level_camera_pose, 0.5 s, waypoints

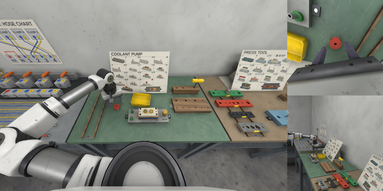R -185 515 381, 1 100 0, -87 1 -50, 60. Base. Head 0 49. Camera 562, 0 75 66, 100 0 0
R454629345501600500413501450060 B500500500 E500500

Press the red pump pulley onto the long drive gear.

R454630345500600499423499436060
